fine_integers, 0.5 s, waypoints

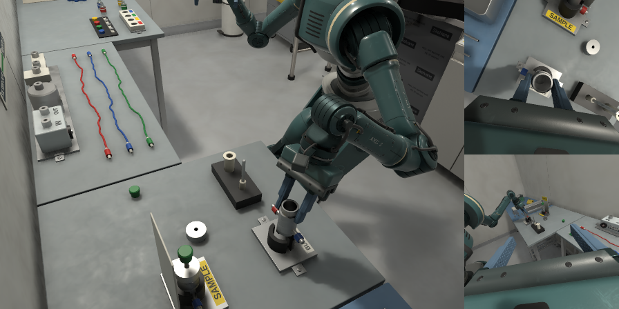R 403 -92 307, 11 98 -17, 99 -10 4, 110. L 289 589 116, 29 22 -93, 60 -80 0, 39. Base. Camera 453 1041 650, -8 -76 -65, -100 8 2
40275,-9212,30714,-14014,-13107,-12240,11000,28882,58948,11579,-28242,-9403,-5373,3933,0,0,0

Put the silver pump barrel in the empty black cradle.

40258,-9253,30711,-14011,-13102,-12242,11000,29454,58762,10611,-28230,-9396,-5401,2947,-6,8,1
